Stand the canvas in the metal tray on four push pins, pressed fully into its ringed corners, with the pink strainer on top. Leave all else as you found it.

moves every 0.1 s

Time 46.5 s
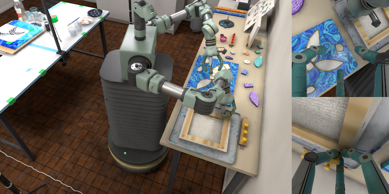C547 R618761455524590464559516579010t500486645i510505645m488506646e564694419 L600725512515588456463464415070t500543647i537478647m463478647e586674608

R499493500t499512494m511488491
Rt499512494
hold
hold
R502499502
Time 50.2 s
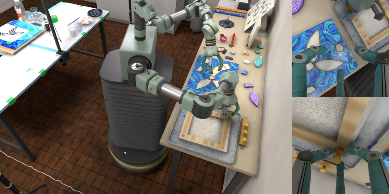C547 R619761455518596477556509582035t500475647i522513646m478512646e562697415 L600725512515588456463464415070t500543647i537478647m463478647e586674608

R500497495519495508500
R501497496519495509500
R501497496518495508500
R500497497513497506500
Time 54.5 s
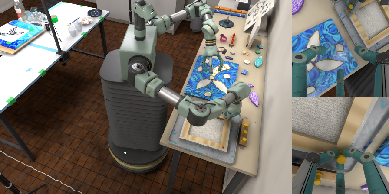C547 R620763454504600509549490586013t500487645i513507646m485508646e558703410 L600725512515588456463464415070t500543647i537478647m463478647e586674608

Rt500490501m494504501
Rm496502501
hold
R499496500i501500501
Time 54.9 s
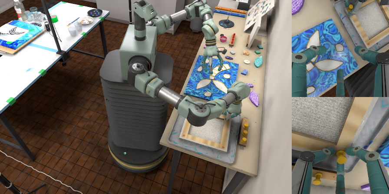C547 R620763454504600509549490586029t500478646i520511646m480512646e557703410 L600725512515588456463464415070t500543647i537478647m463478647e586674608

R500483500t500499500
R503469498
R512464490500503499500
R520470483501506499500
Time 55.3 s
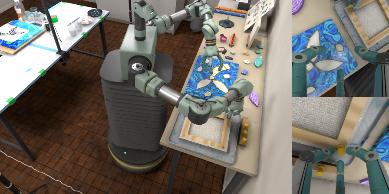C547 R620757453505600509549490586030t500477646i520511647m480512646e558698410 L600725512515588456463464415070t500543647i537478647m463478647e586674608

R523481480501510499500
R522490482502513498500
R519496483502516498500
R518498484503518497500
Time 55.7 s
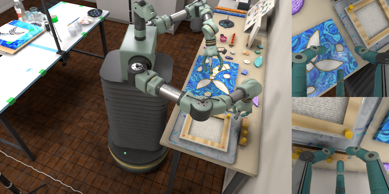C547 R628751447507599510559488580030t500477646i520511647m480512646e559696412 L600725512515588456463464415070t500543647i537478647m463478647e586674608

R518499485502517497500
R518500485502516497500
R520504483502512498500
R521508482501509499500
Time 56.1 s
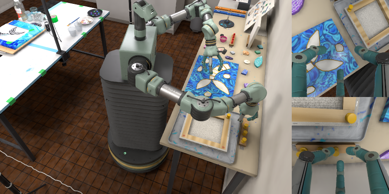C547 R636752440512599511575484565030t500477646i520511647m480512646e561697414 L599725512515588456463464415070t500543647i537478647m463478647e586674608

R516507487501505499500
hold
hold
hold
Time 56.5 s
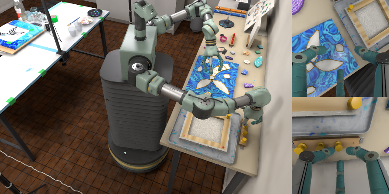C547 R641754437513598511577483561030t500477646i520511647m480512646e563698417 L600725512515589456463464415070t500543647i537478647m463478647e586674608

R498499500
hold
hold
R499513501
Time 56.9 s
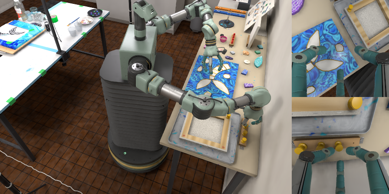C547 R640754437513598511577483561030t500477646i520511647m480512646e563698417 L600725512515588456463464415070t500543647i537478647m463478647e586674608

R498526501
R498530501
R498523501
R499512501
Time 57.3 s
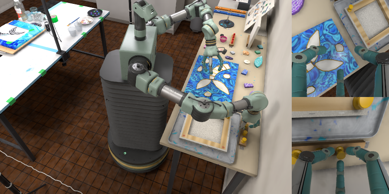C547 R640763437513598511577483561030t500477646i520511647m480512646e563704417 L600725512515589456463464415070t500543647i537478647m463478647e586674608

R498505501
hold
Rt500504500i496498499m503499500
Ri495497499m503498500
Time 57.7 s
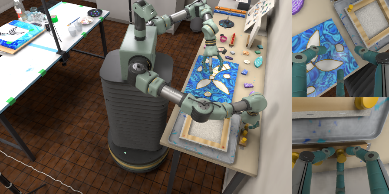C547 R640764437513598511577483561029t500478646i520511647m480511646e563705417 L599725512515588456463464415070t500543647i537478647m463478647e586674608

Rt500504500i495498500m503498500
Rt500504500i496498500m503498500
Rt500504500i496498500m503498500
Rt500504500i496498500m504498500
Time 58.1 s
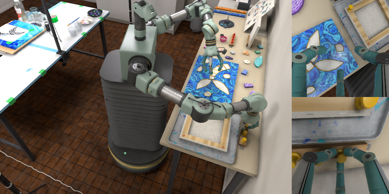C547 R640764437513598511577483561019t500483646i514508646m484509646e563705417 L600725512515588456463464415070t500543647i537478647m463478647e586674608

Rt500504500i496498500
Rt500504500i496498500m504498500
Rt500504500i496497500m504498500
Rt500505500i500499500m504498500
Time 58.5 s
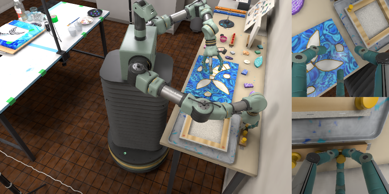C547 R640764437513598511577483561011t500487647i511507647m487508647e563705417 L600725512515588456463464415070t500543647i537478647m463478647e586674608

Rt500505498i493496496m506497497
Rt500514492i481489487m517490488
Rt500521486i471484477m527484479
Rt500523484i470483475m528483477
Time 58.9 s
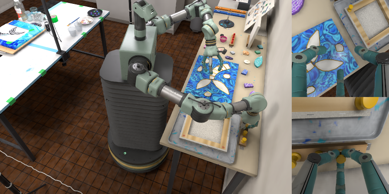C547 R640764437513598511577483561007t500489646i510506646m489507646e563705417 L600725512515588456463464415070t500543647i537478647m463478647e586674608

Rt500522485
Rt500521486
hold
hold
R499490500
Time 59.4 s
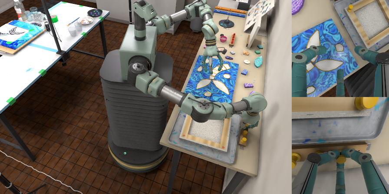C547 R640764437513598511577483561006t500490645i510505646m489506646e563705417 L600725512515588456463464415070t500543647i537478647m463478647e586674608

R498479501
R489464505
R479456511499498500500
R469460515499494500500
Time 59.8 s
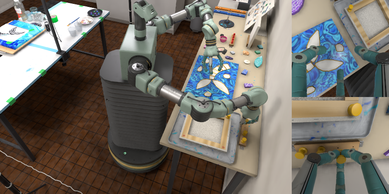C547 R636753439513598511577483562006t500490645i510505646m489506646e561699414 L600725512515588456463464415070t500543647i537478647m463478647e586674608

R463472518499488501500
R460485520499483501500
R458493521499480501500
R457497522499479501500
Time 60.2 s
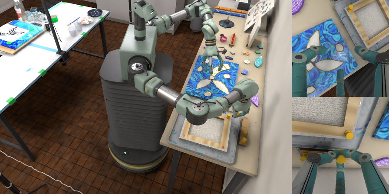C547 R623748445511599512563484576006t500490645i509505646m489506646e555696407 L600725512515588456463464415070t500543647i537478647m463478647e586674608

R456499522499478501500
R456499522499478501500
R456499522499478501500
R457499522498478501500
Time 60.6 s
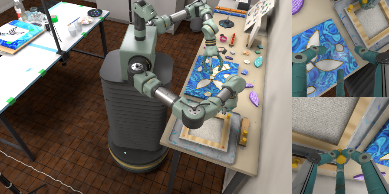C547 R610748452508599512544485588006t500490645i509505646m489506646e550695402 L599725512515588456463464415070t500543647i537478647m463478647e586674608

R457499522498478501500
R457499522498478502500
R456498522499478502500
R456498522499478501500i470485476m528485478
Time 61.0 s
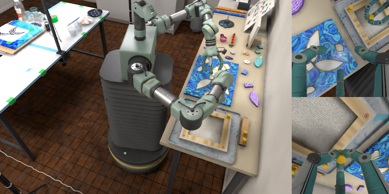C547 R594748460503599512517488598006t500490645i509505646m489506646e547695400 L600725512515588456463464415070t500543647i537478647m463478647e586674608

R457498522499478501500
R457499522499478501500
R457501522499479501500
R457508522499482501500
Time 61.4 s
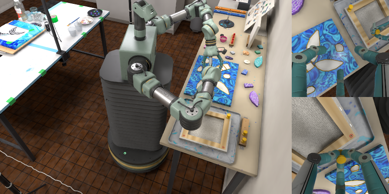C547 R579748468500599510491490599006t500490645i509506646m489507646e547694399 L599725512515588456463464415070t500543647i537478647m463478647e587674608

R460516520499486501500
R471519514
R484516508
R495509503
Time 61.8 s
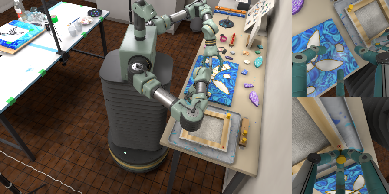C547 R570754472498600509482490598006t500490645i509506646m489507646e548698400 L599725512515588456463464415070t500543647i537478647m463478647e586674608

hold
hold
hold
R499502500502500500500
R500505500504500500500
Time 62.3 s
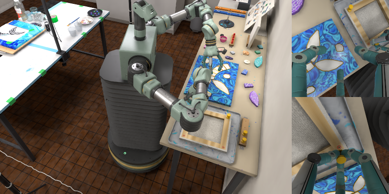C547 R570755472498600510482490598006t500490645i509506646m489507646e548699400 L600725512515588456463464415070t500543647i537478647m463478647e586674608

R500508500505500501500
R500509500505500501500
R499510500e495506496
R499510500502500500500
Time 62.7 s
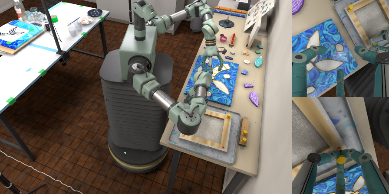C547 R570758472497599516482484597006t500490645i509506646m489507646e545703398 L599725511515588456463464415070t500543647i537478647m463478647e586674608

R499511500
R499512501
R499513501
R499514501
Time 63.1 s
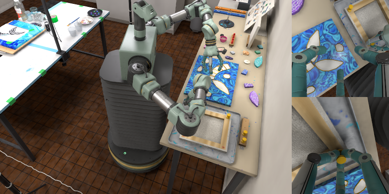C547 R570762472497599516482483597006t500490645i509506646m489507646e545704398 L599725512515588456463464415070t500543647i537478647m463478647e586674608

R499512500
hold
Ri471483476m528484478
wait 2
R499503500
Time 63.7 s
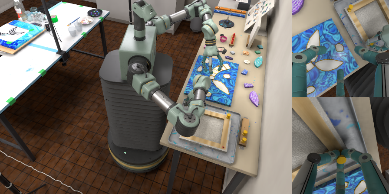C547 R570763472497599517482483597006t500490645i509506646m489507645e544705398 L599725512515588456463464415070t500543647i537478647m463478647e586674608

R499499500t500516490i477487483m522487484
R499498500t500506497i492495496m508495496
Rt500499500i501500500m499500500
Rt500498500i502501500m498501500
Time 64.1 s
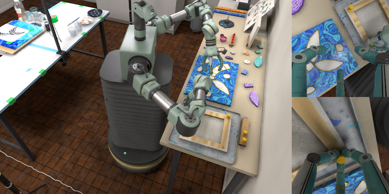C547 R570763472497599516482483597010t500488646i511506647m488507646e545705398 L600725512515589456463464415070t500543647i537478647m463478647e586674608

R498498501t500497500i502502500m497501500
Rt500496500i503502500m497502500
Rt500490500i508505500m492504500
Rt500491501m493504500
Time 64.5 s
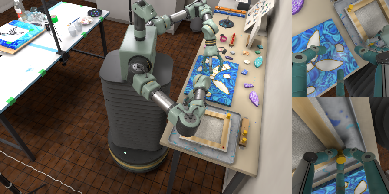C547 R570763472497599516482483597022t500481646i516509646m483510646e545705398 L599725512515588456463464415070t500543647i537478647m463478647e586674608

Ri506503500m496502500
hold
R500496500
R501481499
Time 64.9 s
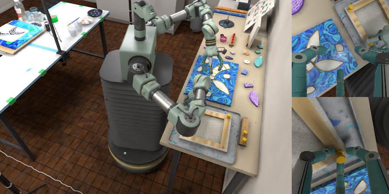C547 R570762472497599516482483597029t500478646i520511646m480511646e545705398 L600725512515588456463464415070t500543647i537478647m463478647e586674608

R505466496
R516463488500504500500
R528471480500508500500
R535483474500514500500
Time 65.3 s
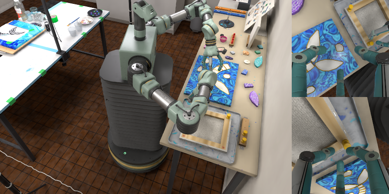C547 R575752468498599516486483598029t500477646i520511646m480511646e544698397 L599725512515588456463464415070t500543647i537478647m463478647e586674608

R537492473500518500500
R537497473500521500500
R537499474500522500500
R536499474500522499500
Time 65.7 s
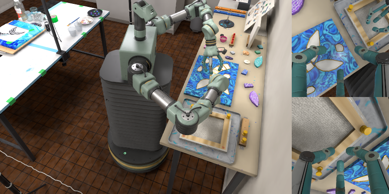C547 R590751458501599517512483598029t500477646i520511646m480511646e542698396 L600725511515589456463464415070t500543647i537478647m463478647e586674608

R536499474500522499500
R536498474500522499500
R536499474500522500500
R536499474499523500500
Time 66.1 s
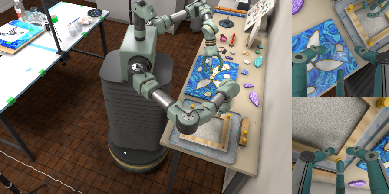C547 R603751449506598516537483591029t500477646i520511646m480511646e543698396 L599725511515588456463464415070t500543647i537478647m463478647e586674608

R536499474499523500500
R536498475499523499500
R536498474500522499500
R536498474500522499500
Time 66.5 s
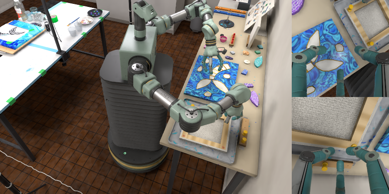C547 R616751439510599514560483578029t500477646i520511646m480511646e546698399 L600725512515589456463464415070t500543647i537478647m463478647e586674608

R536499474500522499500
R536499475499522499500
R535500475499520499500
R533504476499516500500
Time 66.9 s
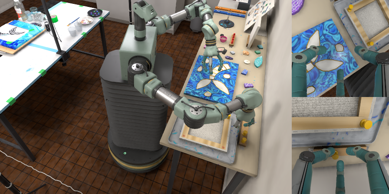C547 R629751430513599511577483561029t500477646i520511646m480511646e552698404 L600725511515589456463464415070t500543647i537478647m463478647e586674608

R530509478500511500500
R520508486
hold
hold
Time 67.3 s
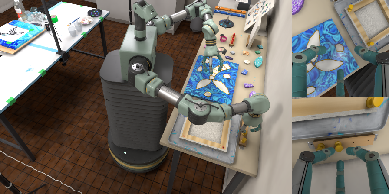C547 R636754425513599510582483555029t500477646i520511646m480511646e557699409 L600725512515589456463464415070t500543647i537478647m463478647e586674608

R499498500
hold
hold
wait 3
R498498502
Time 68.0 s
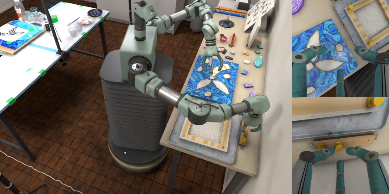C547 R636754425514599510581483555029t500477646i520511646m480511646e557699410 L600725512515588456463464415070t500543647i537478647m463478647e586674608

hold
hold
R499498501
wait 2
R499513501
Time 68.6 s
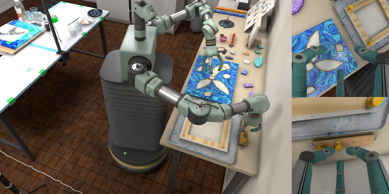C547 R636754425514599510582483555029t500477646i520511646m480511646e557699410 L600725512515589456463464415070t500543647i537478647m463478647e586674608

R498526501
R498531501
R498524501
R499512501
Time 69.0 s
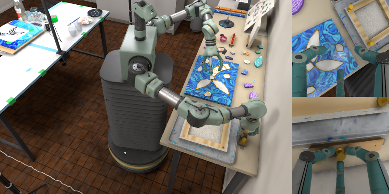C547 R636764425514599510582483555029t500477646i520511646m480511646e557704410 L600725511515589456463464415070t500543647i537478647m463478647e586674608

hold
hold
Rt500504500i497498500m503499500
Rt500505500i496498500
Ri496498500m503498500
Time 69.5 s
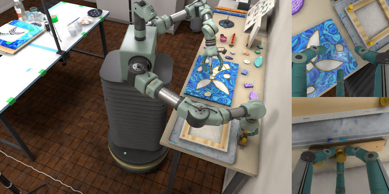C547 R636764426514599510582483555027t500479647i519511646m481511646e557705410 L599725512515588456463464415070t500543647i537478647m463478647e586674608

Rt500505500i496498500m503498500
Rt500505500i496498500m503498500
Rt500505500i496498500m503498500
Rt500505500i496497500m503498500
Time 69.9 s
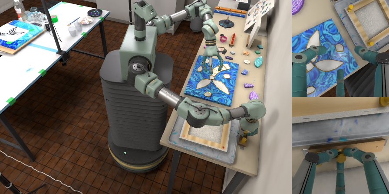C547 R636764426514599510582483555015t500486647i514508647m485509646e557705410 L600725512515588456463464415070t500543647i537478647m463478647e586674608

Rt500505500i496497500m503498500
Rt500505500i496497500m503498500
Rt500499500i499500500m501499501
R499499501t500509495i488493493m511494494
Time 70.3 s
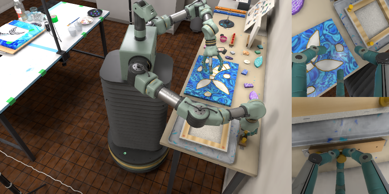C547 R636764426514599510582483555011t500489648i512507648m486508647e557705410 L599725512515588456463464415070t500543647i537478647m463478647e586674608

Rt500518489i477486483m522487485
Rt500525483i470482474m529484476
Rt500524484i471483476m528485478
Ri471484477m527485479
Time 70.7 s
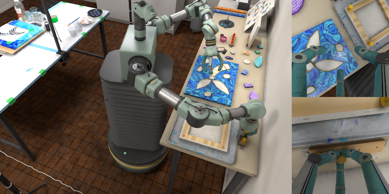C547 R635764426514599510582483555006t500491645i510505646m489506645e557705410 L599725511515588456463464415070t500543647i537478647m463478647e586674608

Rt500523485
hold
hold
R499489501
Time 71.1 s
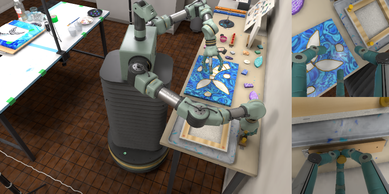C547 R635764426514599510582483555006t500491645i510505646m489506645e557705410 L599725511515588456463464415070t500543647i537478647m463478647e586674608

R497479501
R488463500
R476454500
R460459499499496500500t500517490i477487484m521488485
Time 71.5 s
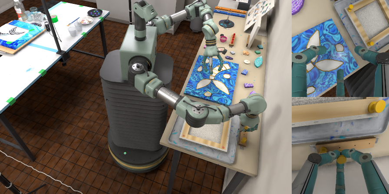C547 R631753425514598510581483556006t500491645i510506646m489506645e554700406 L600725512515588456463464415070t500543647i537478647m463478647e586674608

R448472499499492501500i478487484m521489486
R439486498499489501500t500519488i475486481m523487483
R434494499499487502500t500521486i473484478m526486480
R432497499499486502500t500522486i472484477m527485479e454497470
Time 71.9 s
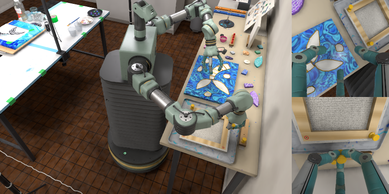C547 R611748425512599510574484566006t500491645i510505646m489506645e540697394 L599725511515588456463464415070t500543647i537478647m463478647e586674608

R431499499499486503500e454496473
R431499499499486502500
R431500499499486502500
R431499499499486502500
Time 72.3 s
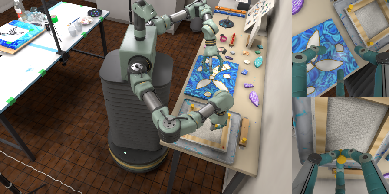C547 R588748424509599510562486577006t500491645i510505646m489506645e523695385 L599725511515588456463464415070t500543647i537478647m463478647e586674608

R431499499498485503500
R431499499498486503500
R432500500498486502500
R436508500499489502500
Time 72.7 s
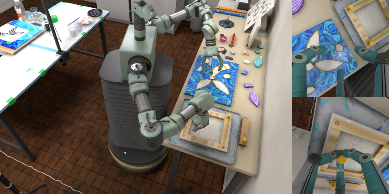C547 R567748423506599509550489586006t500491645i510505646m489506645e505695379 L599725511515589456463464415070t500543647i537478647m463478647e586674608

R443516500500491502500
R461519500
R480516501t500517490i477487483m521488485
R494509501500499500500t500515491i479488485m519489487
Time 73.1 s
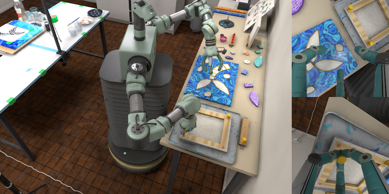C547 R552754423504600509544490589006t500491645i510506646m489506645e492697378 L599725511515588456463464415070t500543647i537478647m463478647e586674608

hold
R499500501
hold
hold
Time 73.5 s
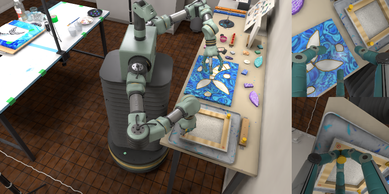C547 R552755423504600509543490590006t500491645i510505646m489506645e491697378 L600725511515589456463464415070t500543647i537478647m463478647e587674608

R499502500
R499506499501500500500
R498508499502500499500
R498509499503500499500
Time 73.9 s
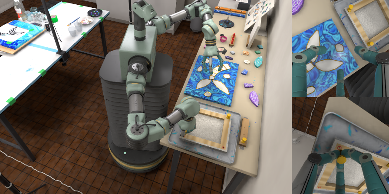C547 R552757422504599510543489590006t500491646i510505646m489506645e490697378 L600725511515589456463464415070t500543647i537478647m463478647e587674608

R498509500
R498510500
R499511501
R499512501
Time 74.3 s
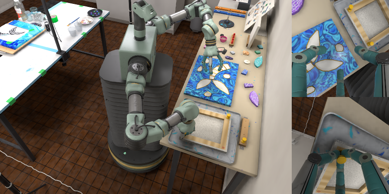C547 R551760422505599512543487589006t500491645i510506646m488506645e489698378 L599725511515589456463464415070t500543647i537478647m463478647e587674608

R499512501
R499513501t500518490i477486483m523488484
R499512501t500520488i474485480m525487482
Rt500522486i472484477m528485479
